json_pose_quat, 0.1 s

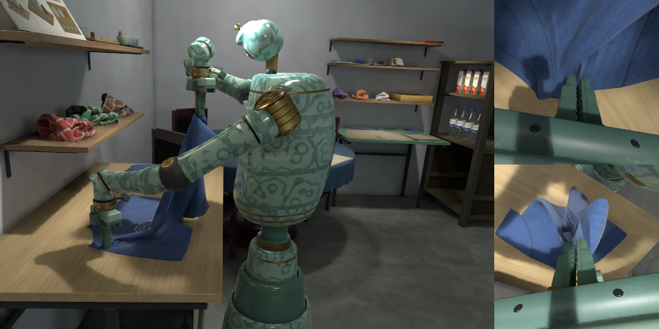R 282 -99 1222, 1 1 -100, -66 75 0, 4. L 557 124 818, 1 0 -100, -71 70 -1, 4. Base. Camera 186 1241 1397, -6 -96 -26, -100 5 5
{"right": {"position": [0.282, -0.099, 1.222], "rotation": [0.004, -0.351, 0.936, 0.003], "gripper": 0.004}, "left": {"position": [0.557, 0.124, 0.818], "rotation": [0.005, -0.384, 0.923, -0.003], "gripper": 0.004}, "base": [0.000, 0.000, 0.000]}

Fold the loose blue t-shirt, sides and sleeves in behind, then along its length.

{"right": {"position": [0.289, -0.113, 1.224], "rotation": [0.022, -0.371, 0.928, -0.008], "gripper": 0.000}, "left": {"position": [0.555, 0.132, 0.839], "rotation": [0.016, -0.400, 0.916, -0.008], "gripper": 0.000}}
